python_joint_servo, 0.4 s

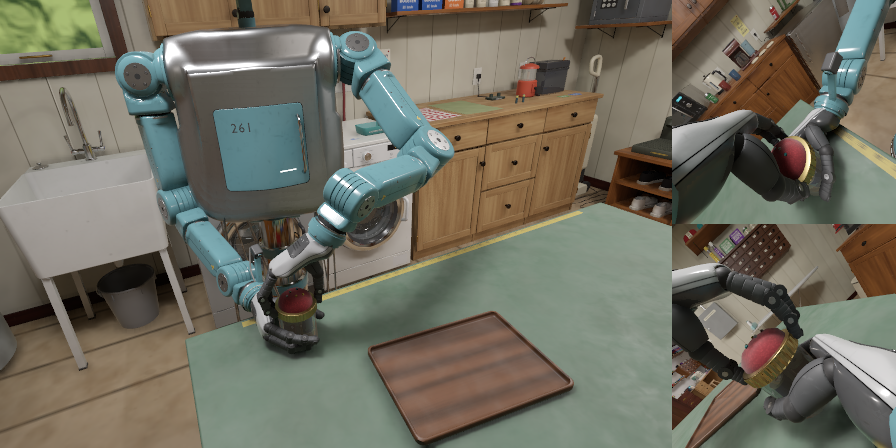R joints 5 0 -32 74 -11 6 103, 464 55 31, 34 93 -12, 93 -35 -12, 40, tips 16 20 123, 21 82 127, 5 67 125. L joints 51 23 -60 86 72 -64 -34, 456 29 86, -2 -2 -100, -17 99 -1, 66, tips 16 -7 124, 24 -88 125, 6 -88 125. Torso joints 404. Camera 1017 32 511, -89 12 -44, 17 98 -6
right.servo_j([0.090, 0.002, -0.553, 1.284, -0.200, 0.097, 1.805])
right.gripper.move(0.040)
right.move_thumb(0.016, 0.020, 0.123)
right.move_index(0.021, 0.082, 0.127)
right.move_middle(0.005, 0.067, 0.125)
left.servo_j([0.888, 0.407, -1.042, 1.505, 1.254, -1.117, -0.587])
left.gripper.move(0.066)
left.move_thumb(0.016, -0.007, 0.124)
left.move_index(0.024, -0.088, 0.125)
left.move_middle(0.006, -0.088, 0.125)
torso.move(0.404)

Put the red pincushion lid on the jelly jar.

right.servo_j([0.093, 0.005, -0.558, 1.284, -0.196, 0.091, 1.810])
right.gripper.move(0.025)
right.move_thumb(0.015, 0.041, 0.119)
right.move_index(0.022, 0.078, 0.128)
right.move_middle(0.005, 0.048, 0.117)
left.servo_j([1.062, 0.184, -1.092, 1.011, 1.581, -1.475, -1.460])
left.gripper.move(0.051)
left.move_thumb(0.017, -0.042, 0.118)
left.move_index(0.022, -0.067, 0.123)
left.move_middle(0.007, -0.072, 0.123)
